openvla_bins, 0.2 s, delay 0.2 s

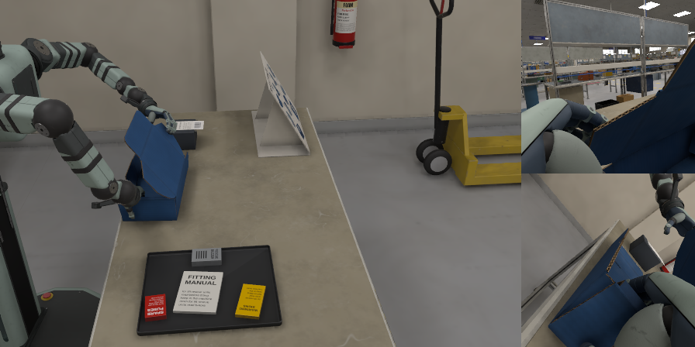R -386 111 1698, 0 72 69, -2 -69 72, 41, tips 12 15 103, 17 68 105, 4 68 104, -11 67 102. L -338 -139 1877, 9 91 -40, -92 23 31, 50, tips 12 -8 104, 18 -71 105, 3 -71 106, -10 -72 102. Base. Camera 975, -1 -86 -50

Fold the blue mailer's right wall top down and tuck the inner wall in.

128 131 131 128 128 128 83 128 129 128 128 128 128 128 128 128 128 128 128 128 128 128 128 128 128 158 128 128 128 128 128 128 128 128 128 128 128 128 128 128 128
